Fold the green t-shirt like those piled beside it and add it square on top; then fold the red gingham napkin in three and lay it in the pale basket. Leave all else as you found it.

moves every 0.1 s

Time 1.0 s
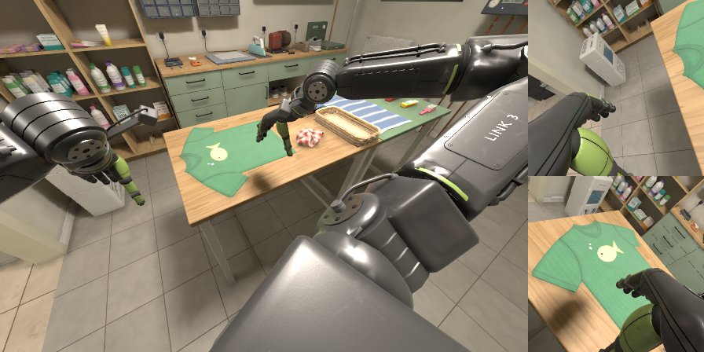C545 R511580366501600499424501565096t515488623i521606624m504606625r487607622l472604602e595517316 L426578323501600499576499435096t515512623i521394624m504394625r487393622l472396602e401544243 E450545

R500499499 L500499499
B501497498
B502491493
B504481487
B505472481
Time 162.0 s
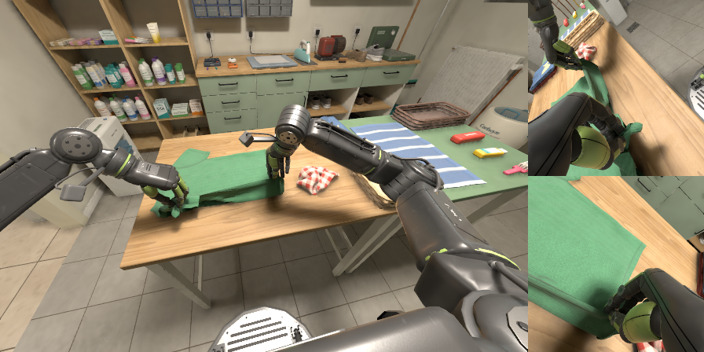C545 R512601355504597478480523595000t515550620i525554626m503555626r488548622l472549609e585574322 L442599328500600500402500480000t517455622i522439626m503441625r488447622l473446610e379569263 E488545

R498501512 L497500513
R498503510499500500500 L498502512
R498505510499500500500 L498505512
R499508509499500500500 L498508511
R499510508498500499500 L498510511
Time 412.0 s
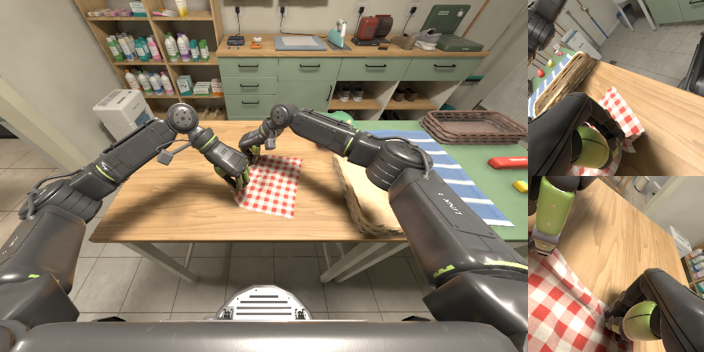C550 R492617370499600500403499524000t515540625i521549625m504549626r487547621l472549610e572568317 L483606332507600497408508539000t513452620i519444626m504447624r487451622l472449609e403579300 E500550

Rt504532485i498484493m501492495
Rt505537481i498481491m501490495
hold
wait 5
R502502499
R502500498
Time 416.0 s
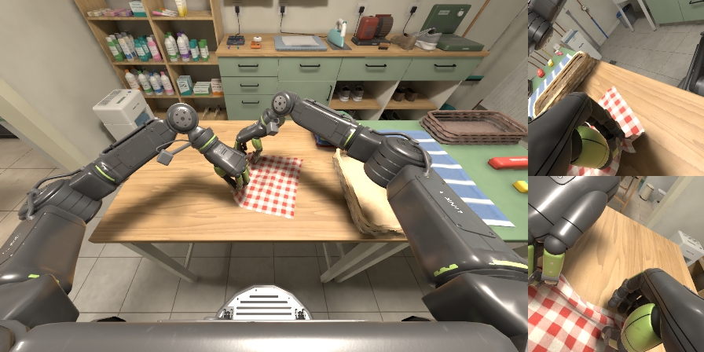C550 R490609364495599485402498521028t514526624i522569625m504568625r487569621l473570609e571567317 L483606332507600497408508539000t513452620i519444626m504447624r487451622l472449609e403579300 E500550

R498500497i499502500
R500502498
R501504499
R501505499
R501506499t500500499
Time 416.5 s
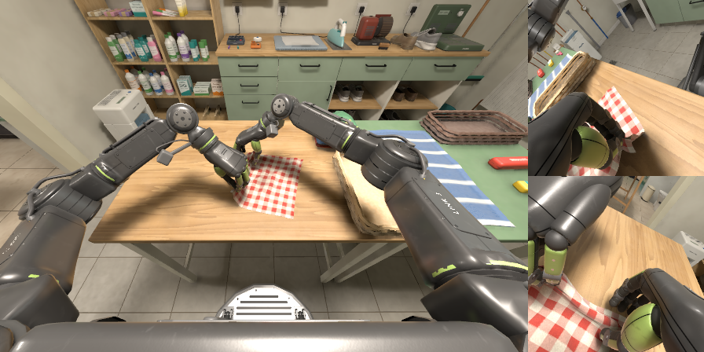C550 R489611363494599484402497520031t515524625i521570626m504570625r487571621l473572609e570568317 L483606332507600497408508539000t513452620i519444626m504447624r487451622l472449609e403579300 E500550

R501506499
R501506500
R501506499
R500506499
R501505499
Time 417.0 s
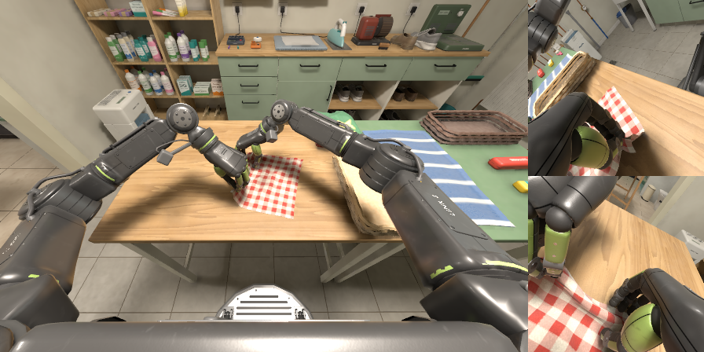C550 R489615364494599484402497520031t515524624i521570626m504570625r487571621l473572609e570570317 L483606332507600497408508539000t513452620i519444626m504447624r487451622l472449609e403579300 E500550

R501503499
R501502499
hold
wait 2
Rt500499500i500499499r500497500l500498500
Rt500507499i500495499m500499500
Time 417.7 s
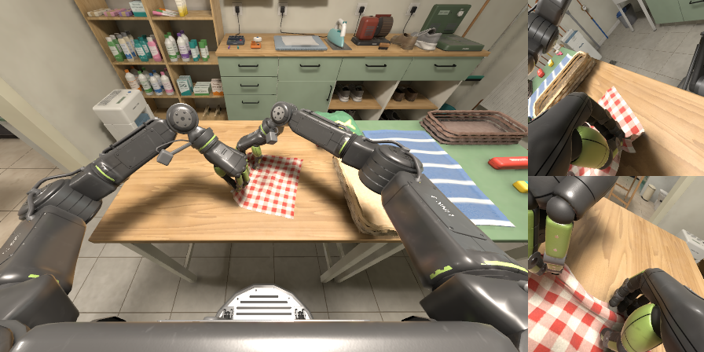C550 R489616364494599484402497520031t515524624i521569625m504570625r487569621l473571609e569571316 L483606332507600497408508539000t513452620i519444626m504447624r487451622l472449609e403579300 E500550

Rt500502500i500498500m500498500
Rt501510498i500495499
Rt500501501i500499501m500497501r500498500l500498500
Rt500506499i500496500m500498500
Rt499497501i500500501m500498500
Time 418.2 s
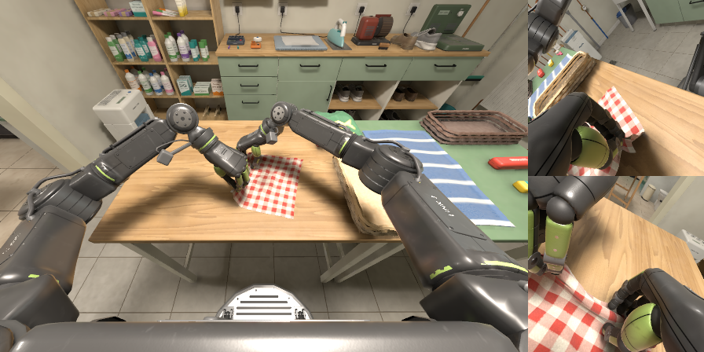C550 R489616364494599484402497520018t516532623i521564625m504566625r487566621l473569609e569571316 L483606332507600497408508539000t513452620i519444626m504447624r487451622l472449609e403579300 E500550

hold
Ri501500500r500496500l500496500
Rt500505499i500495499m500498500r500493500l500493500
Rt500502500i500499500m500497500r500498500l500498500
Rt501508498i500495499m500498499r500501500
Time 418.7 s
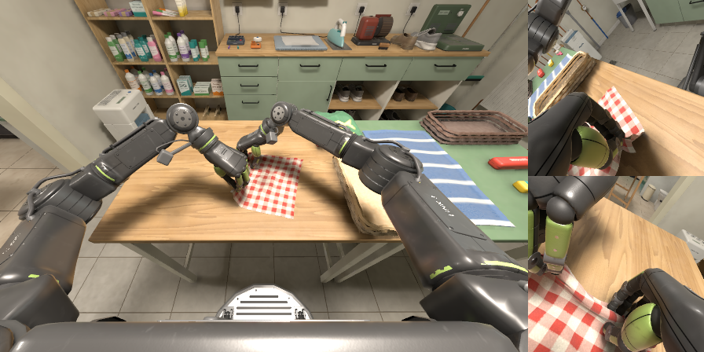C550 R489616364494599484402497520016t515532624i521562625m504563625r487562621l473564609e569571316 L483606332507600497408508539000t513452620i519444626m504447624r487451622l472449609e403579300 E500550

Rt500501501i500499500m500497500r500501500l499500500
Rt501507498i500495498m500498499r500495500l500495500
Rt502517494i499490497m500494499r500494500l500494500
Rt503525489i499486495m500492497r500495500l501495500
Rt502521491i499488496
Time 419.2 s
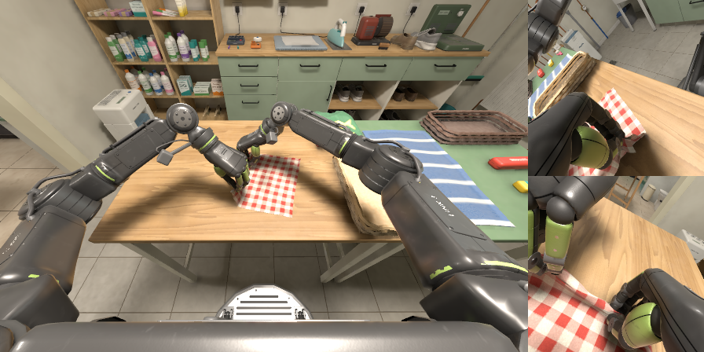C550 R489616364494599484402497520000t516544620i521556624m504557623r487557621l473559609e569571316 L483606332507600497408508539000t513452620i519444626m504447624r487451622l472449609e403579300 E500550

Rt503520490i499486494m500495498r500498500l500498500
Rt503520490i499484494m500494498r500497500l500498500
Rt504521489i500483493l500497500
Ri500482493m501493498r500497500
Rt504522489l500498500
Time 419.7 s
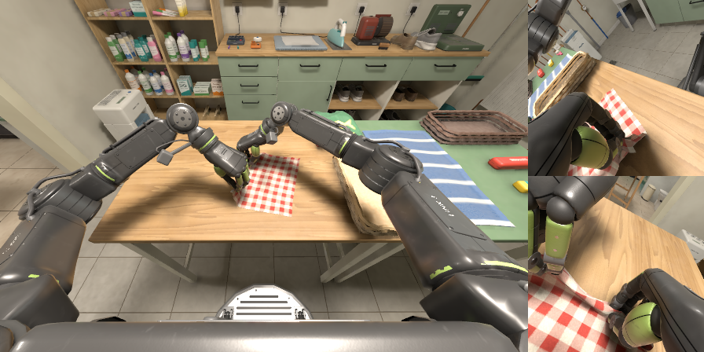C550 R489616364494599484402497520000t514546620i519557625m504556624r487553622l473555609e569571316 L483606332507600497408508539000t513452620i519444626m504447624r487451622l472449609e403579300 E500550

Ri500481492m501493497r500498500l500498500
Ri501481492
Rt504522488i498481492m500492496r500498500l500498500
Rm500492497
Ri498481492
hold
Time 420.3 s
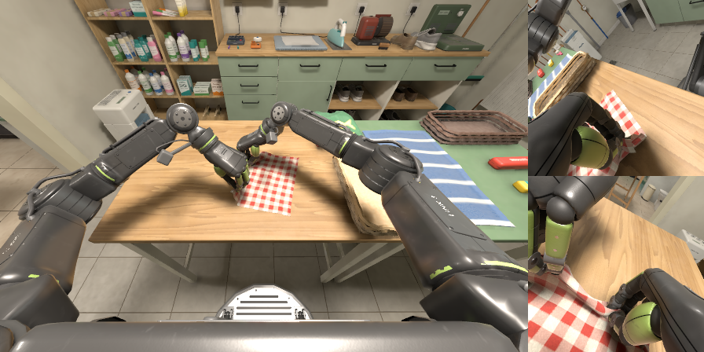C550 R489616364494599484402497520000t515547620i523555625m504555624r487551622l472552609e569571316 L483606332507600497408508539000t513452620i519444626m504447624r487451622l472449609e403579300 E500550

Rt504522488
R501497499m501492496r500499500l500499500
R502496498e502495501
R502494498
R503492498
R503491498
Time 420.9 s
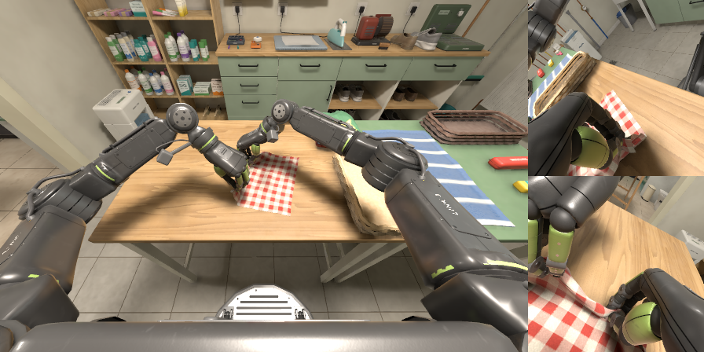C550 R490614363494599484402498520000t515547620i523555625m504555624r487550622l472551609e571569317 L483606332507600497408508539000t513452620i519444626m504447624r487451622l472449609e403579300 E500550

R503492498
R502492498
R503492498
R503491498
R503492499
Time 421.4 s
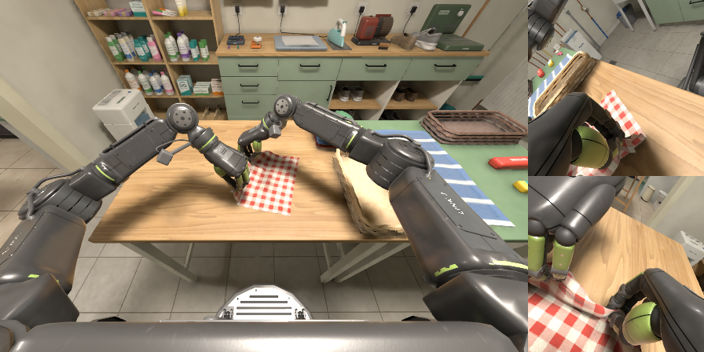C550 R491610363494599484402497520000t515547620i523555625m504555624r487550622l472551609e572567317 L483606332507600497408508539000t513452620i519444626m504447624r487451622l472449609e403579300 E500550

R502494499
R501496499
hold
hold
R501499498
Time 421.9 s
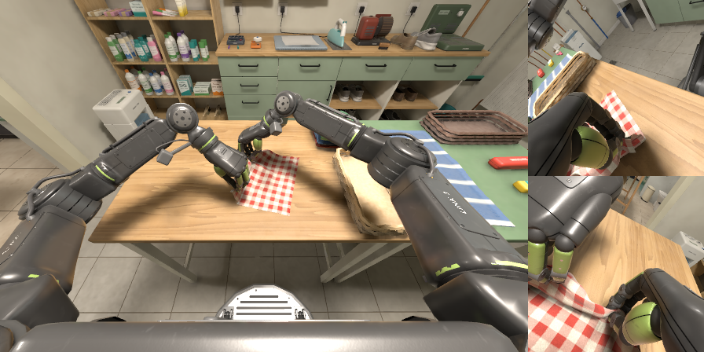C550 R492609363494599484402498520000t515547620i523555625m504555624r487550622l472551609e573566317 L483606332507600497408508539000t513452620i519444626m504447624r487451622l472449609e403579300 E500550

hold
R502499499500501501500 L502499499500499501500
R502499499500501503500 L503499498501498502500
R503498499501500504500 L504499498502498503500
R505498498501500505500 L505499498502497505500
